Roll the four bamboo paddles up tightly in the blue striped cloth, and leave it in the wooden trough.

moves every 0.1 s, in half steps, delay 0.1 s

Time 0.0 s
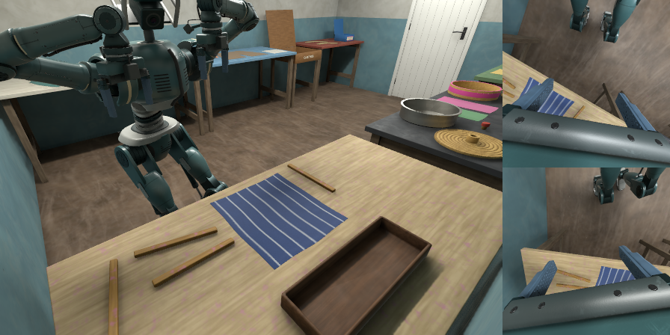C532 R417560430500600500551500586110e346525418 L470550490499600500549501587110e495509559

hold
B503500498
B511500493
B522499486
B534498478
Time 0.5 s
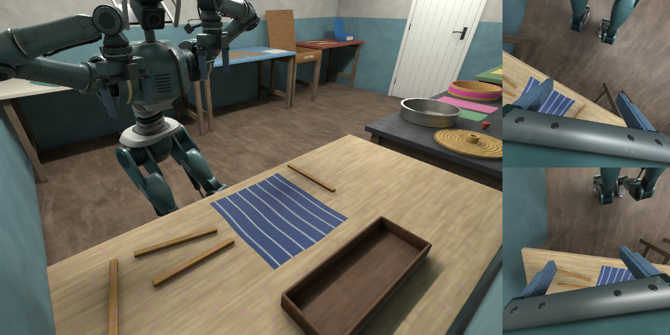C532 R418560428500600500552500585110e347525417 L472550487500600499551501586110e499509555

B544498472
B552497466
B559496462
B565496458
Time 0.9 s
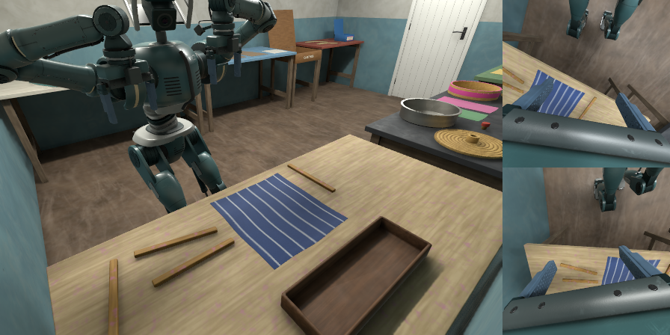C532 R425560415500600500560500580110e353525410 L484550468499600499559501581110e517509534

B568496455
B570495454
B569495455
B567495456
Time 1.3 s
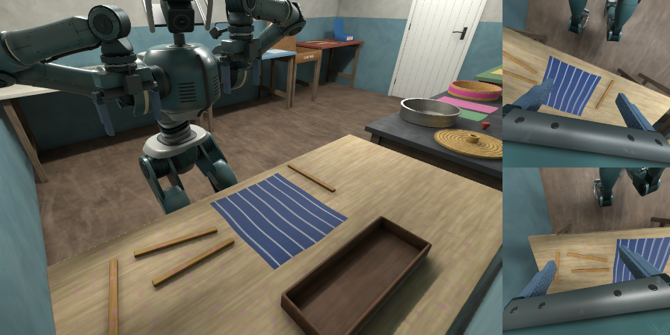C532 R432560398500600500569500573110e359525403 L496550444499600500568501574110e534509510

B563496459
B557496463
B549497468
B540498473
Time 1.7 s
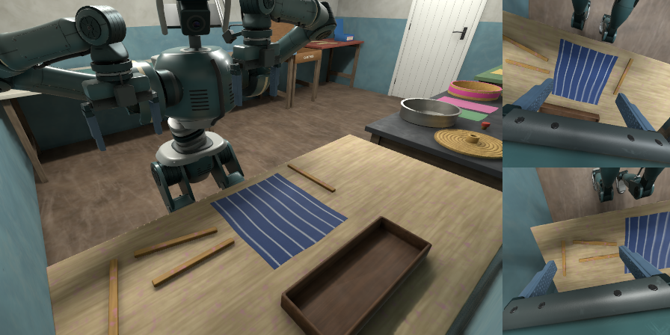C532 R436560380500600500577500564110e364525393 L506550418499600500576501565110e551509478

B530499480
B519499488
B508500495
hold
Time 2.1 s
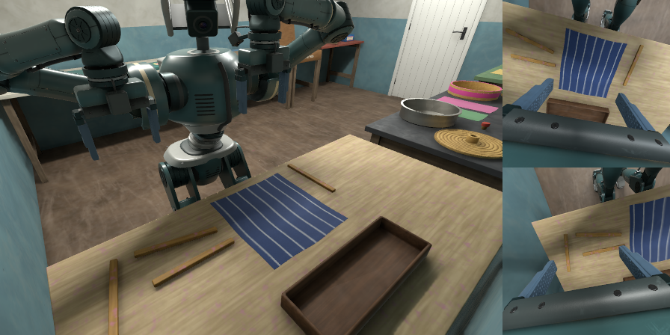C532 R437560371500600500580500560110e367525388 L509550407499600500579501561110e558509461

hold
hold
hold
hold
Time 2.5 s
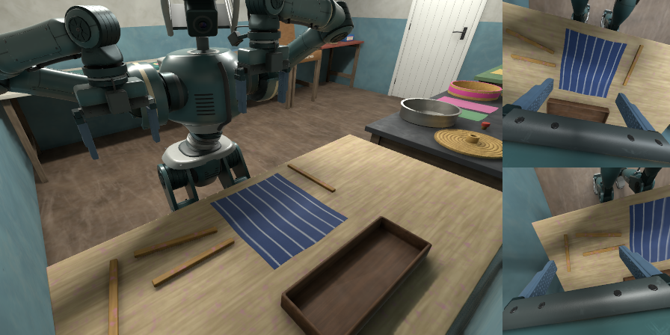C532 R437560372500600500580500560110e367525388 L508550407499600500579501561110e558509461

hold
E502501
E518507
E544517
E566526
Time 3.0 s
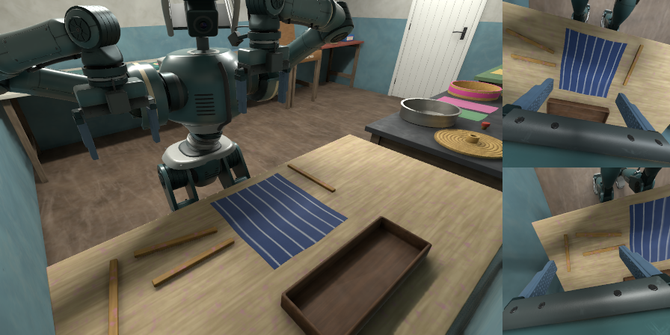C532 R437560372500600500580500560110e367525388 L509550407499600500579501561110e558509461

E571528
E552521
hold
hold
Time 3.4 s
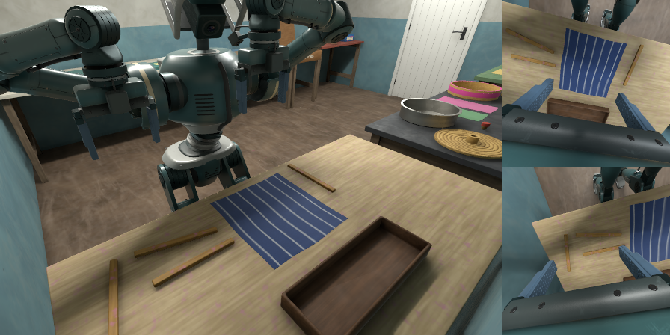C532 R437560372500600500580500560110e367525388 L509550407499600500579501561110e558509461

hold
hold
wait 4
R498502496501504498500
R497504493501510498500
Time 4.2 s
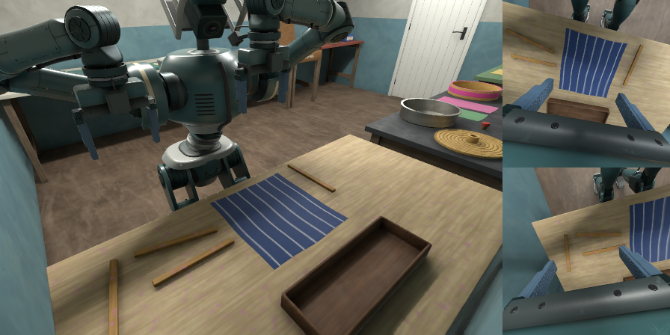C532 R437560372500600500580500560110e367525388 L509550407499600500579501561110e558509461

R494508491502516497500e491512504
R491510488503520495500e487516506
R490514485502524492500e484522507
R490518482504528493500e485528502
